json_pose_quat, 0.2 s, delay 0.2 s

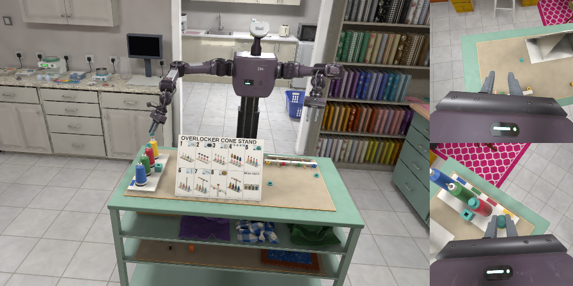R 553 -603 999, 31 -39 -87, -78 -63 0, 17. L 608 289 1156, 56 -14 -82, -25 -97 0, 29. Base. Camera 2198 -169 1808, -89 -3 -46, -6 100 4
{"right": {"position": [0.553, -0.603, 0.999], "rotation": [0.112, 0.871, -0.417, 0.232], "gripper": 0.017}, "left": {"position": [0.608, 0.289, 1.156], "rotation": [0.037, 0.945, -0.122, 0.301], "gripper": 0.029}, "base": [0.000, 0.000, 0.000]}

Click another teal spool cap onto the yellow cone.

{"right": {"position": [0.555, -0.600, 0.996], "gripper": 0.010}, "left": {"position": [0.607, 0.289, 1.156]}}
